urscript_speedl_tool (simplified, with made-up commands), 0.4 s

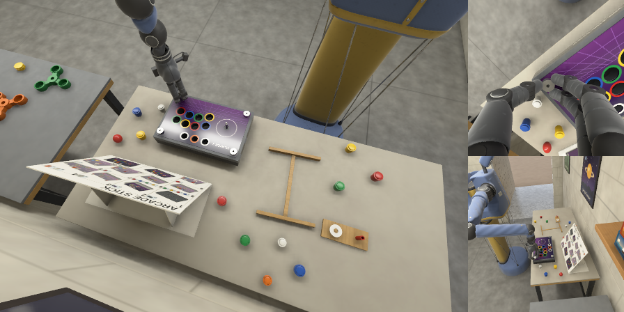R -237 681 570, 0 100 1, 51 1 -86, 13, tips 0 -17 176, 15 18 177, -15 18 177. Base. Camera 765, -1 92 40, 100 1 0

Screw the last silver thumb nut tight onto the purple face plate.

speedl(in_tool([0.007, 0.001, 0.001, -0.01, 0.00, 1.79]), a=5)
rq_move(255)
set_thumb([0.000, 0.000, 0.000])
set_index([0.000, 0.000, 0.000])
set_middle([0.000, 0.000, 0.000])
set_base([0.000, 0.000, 0.000])
